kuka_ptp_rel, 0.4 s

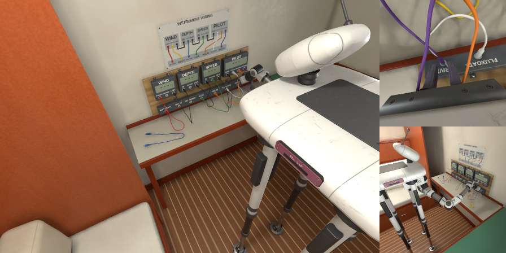R joints 74 72 -70 92 63 -69 11, 857 -284 894, 66 1 -75, -1 100 0, 25. Torso joints 569. Base. Camera -185 524 1705, 69 -24 -68, -42 -90 -11

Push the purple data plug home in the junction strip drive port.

PTP_REL {A1 -1.73, A2 -1.18, A3 -0.63, A4 -2.85, A5 -1.29, A6 1.82, A7 -1.06}
